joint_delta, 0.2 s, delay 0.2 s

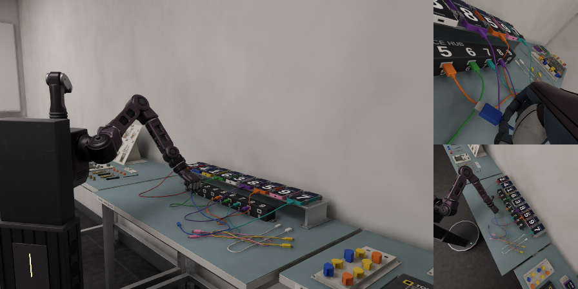R joints 122 3 134 124 21 -4 -118, 307 -466 84, 5 -6 -100, -31 -95 4, 0, tips 15 31 90, 16 43 91, 6 37 53, -9 36 47, -18 35 43. Torso joints 647. Base. Camera -1203 -826 569, 97 17 -17, 17 -99 1

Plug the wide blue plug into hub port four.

R356443467248518835790500t502515491i503487491m500500500r500499501l501500500 B500500500
